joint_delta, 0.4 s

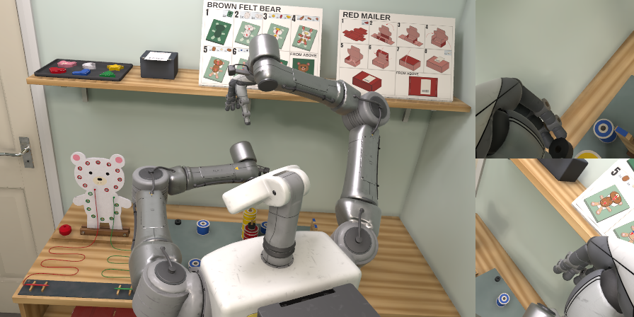R joints 123 59 -62 108 99 -102 78, 533 -92 632, 0 0 -100, 100 0 0, 104, tips 9 -10 133, 25 112 135, 7 113 135, -11 113 131. L joints 93 16 -76 85 63 -62 55, 655 -229 261, 1 -1 -100, -75 66 -2, 20, tips 15 -31 134, 26 -68 135, 7 -68 135, -11 -47 60. Torso joints 703. Base. Camera -502 352 1058, 81 -36 -46, -37 -93 7

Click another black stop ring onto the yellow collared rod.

L493500496503492503504485t500491498i499505499m500503499r500500500 B500500500
